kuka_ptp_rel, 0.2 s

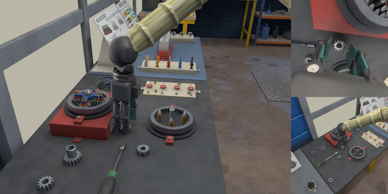R joints 127 28 39 99 -58 -58 43, 774 -162 45, 1 0 -100, 6 -100 0, 52. Torso joints 560. Base. Camera 456 475 509, 32 -82 -47, -93 -36 0

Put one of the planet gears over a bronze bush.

PTP_REL {A1 -0.52, A2 -0.26, A3 -0.52, A4 0.20, A5 -0.36, A6 1.03, A7 0.28}
